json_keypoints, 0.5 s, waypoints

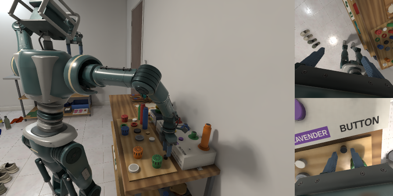R 221 -574 56, 0 0 -100, -73 -68 0, 40. L 353 221 504, 0 0 -100, 0 -100 0, 110. Base. Camera -439 -755 583, 86 40 -32, 44 -90 5
{"right": {"points": [220.6, -573.0, 175.9, 242.7, -553.3, 55.9, 199.0, -593.8, 56.0]}, "left": {"points": [353.0, 220.6, 623.9, 353.0, 155.5, 503.9, 353.0, 285.5, 503.8]}, "base": [0.0, 0.0, 0.000]}

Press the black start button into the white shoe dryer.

{"right": {"points": [220.1, -571.2, 172.6, 242.2, -551.4, 52.6, 198.6, -591.9, 52.6]}, "left": {"points": [352.9, 220.8, 623.8, 353.0, 155.7, 503.8, 353.0, 285.7, 503.7]}}
